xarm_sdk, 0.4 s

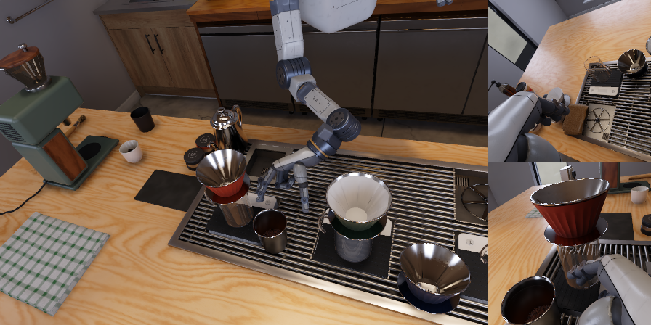R 457 -436 90, 48 -53 -69, -72 -69 3, 94, tips 15 -8 124, 24 102 125, 6 102 125, -10 41 66, -21 39 59. L 381 -44 417, 0 0 -100, -100 0 0, 96, tips 15 12 123, 21 -106 124, 4 -106 125, -13 -107 122, -28 -104 102. Camera 913 -586 702, -71 14 -69, 38 90 -20
right.set_servo_cartesian([457.5, -435.5, 90.5, 177.8, -46.0, -44.6])
right.set_gripper_position(836)
right.move_thumb(14.9, -7.8, 124.2)
right.move_index(23.8, 101.5, 125.4)
right.move_middle(6.2, 101.7, 125.1)
right.move_ring(-10.3, 40.8, 65.8)
right.move_little(-21.1, 38.7, 59.4)
left.set_servo_cartesian([381.2, -43.5, 417.4, 180.0, 0.0, -90.0])
left.set_gripper_position(850)
left.move_thumb(15.0, 12.0, 123.1)
left.move_index(21.1, -105.6, 124.2)
left.move_middle(4.0, -106.2, 125.3)
left.move_ring(-12.6, -106.9, 121.5)
left.move_little(-28.2, -104.4, 102.2)

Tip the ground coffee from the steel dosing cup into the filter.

right.set_servo_cartesian([453.2, -442.4, 83.1, 180.1, -46.6, -49.1])
right.set_gripper_position(833)
right.move_thumb(15.0, -7.4, 124.5)
right.move_index(23.7, 101.5, 125.5)
right.move_middle(6.1, 100.9, 125.9)
right.move_ring(-10.3, 40.8, 65.6)
right.move_little(-20.7, 38.7, 59.4)
left.set_servo_cartesian([381.1, -43.4, 417.5, 180.0, 0.0, -90.0])
